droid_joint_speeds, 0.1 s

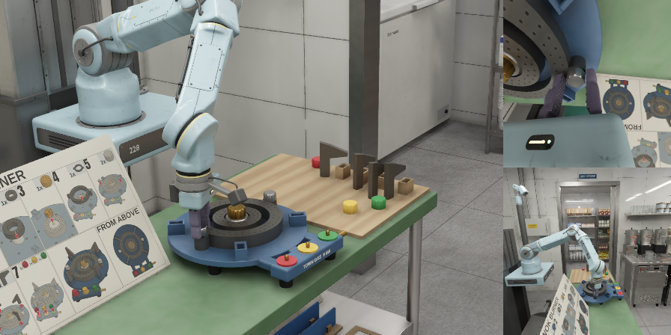R joints 2 65 -46 86 37 62 78, 581 -274 79, 0 0 -100, 34 -94 0, 33. Torso joints 539. Base. Camera 1540 -1277 746, -59 72 -37, 78 62 -4

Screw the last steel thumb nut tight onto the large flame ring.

[0.19, -0.17, 0.49, -0.05, -0.47, -0.29, -1.47, 0.54, 0.000, 0.000, 0.000, 0.00]
